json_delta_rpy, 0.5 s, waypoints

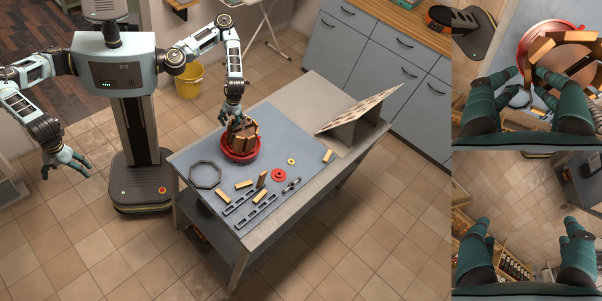R 554 -133 341, 0 0 -100, 0 100 0, 112, tips 19 -66 131, 19 66 131, -19 66 131, -19 -66 131. L 224 476 187, 0 -1 -100, 37 93 0, 26, tips 19 21 131, 19 -21 131, -19 -21 131, -19 21 131. Base. Camera 1187 241 1285, -58 14 -80, 12 99 9

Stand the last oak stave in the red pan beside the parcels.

{"right": {"position": {"x": 0.3, "y": 0.3, "z": 0.1}, "rotation": {"roll": 0.1, "pitch": -0.1, "yaw": 0.0}}, "left": {"position": {"x": 62.4, "y": -32.4, "z": 39.8}, "rotation": {"roll": 0.1, "pitch": 0.0, "yaw": -7.6}, "grip": 0.24, "thumb": {"thumb_x": 0.0, "thumb_y": 0.3, "thumb_z": 0.0}, "index": {"index_x": 0.0, "index_y": -0.6, "index_z": 0.0}, "middle": {"middle_x": 0.0, "middle_y": -0.1, "middle_z": -0.1}, "ring": {"ring_x": 0.0, "ring_y": 0.1, "ring_z": -0.1}}, "base": {"forward": 0.1, "left": -0.1, "turn_left": 0.0}}
